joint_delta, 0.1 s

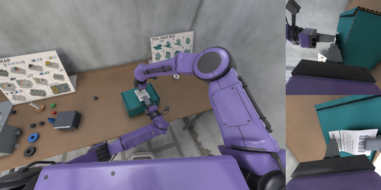R joints 110 -1 39 75 -45 -49 -41, 578 -4 933, 19 8 -98, -91 -36 -21, 0. L joints 19 -5 110 78 144 -110 -143, 492 -39 936, 93 37 -5, -5 -2 -100, 0. Torso joints 834. Base. Head -3 56. Camera 120 -4 1537, 56 -3 -83, -5 -100 0

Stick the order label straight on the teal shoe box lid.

R495500499496498502498500 L508502491500515489507501 B500500500
